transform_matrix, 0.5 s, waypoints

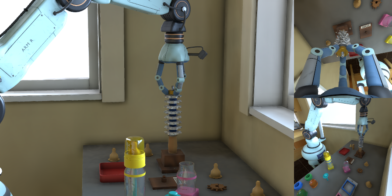R 534 164 1032, -1 1 -100, -80 -60 0, 23, tips 0 -20 146, 16 9 146, -18 10 147. Camera 77 -1182 1261, 26 95 -18, 96 -27 0
matrix: 0.602 -0.798 -0.006 0.534 -0.798 -0.602 0.008 0.164 -0.010 0.000 -1.000 1.032; gripper: 0.023; thumb: 0.000 -0.020 0.146; index: 0.016 0.009 0.146; middle: -0.018 0.010 0.147

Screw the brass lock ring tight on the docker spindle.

matrix: 0.592 -0.806 -0.004 0.534 -0.806 -0.592 0.007 0.163 -0.008 -0.001 -1.000 1.033; gripper: 0.008; thumb: 0.000 -0.012 0.143; index: 0.007 0.008 0.143; middle: -0.008 0.002 0.142
